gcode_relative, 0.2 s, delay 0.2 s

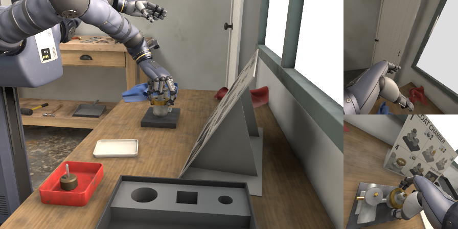R 553 -83 89, 0 -1 -100, 89 -46 0, 65, tips 15 6 124, 24 87 125, 6 87 126, -10 41 61, -22 40 56. L 489 242 347, 86 -15 -50, -30 -93 -23, 96, tips 15 12 123, 21 -106 124, 4 -106 125, -13 -107 122, -28 -104 102. Base. Camera 719 -1099 396, -12 94 -33, 99 13 1

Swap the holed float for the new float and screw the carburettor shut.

T1 G91 G1 X-0.9 Y0.1 Z-0.2 A0.3 B0.0 C19.9 S65.3
T1 M100 (ring) 0.1 0.2 1.4
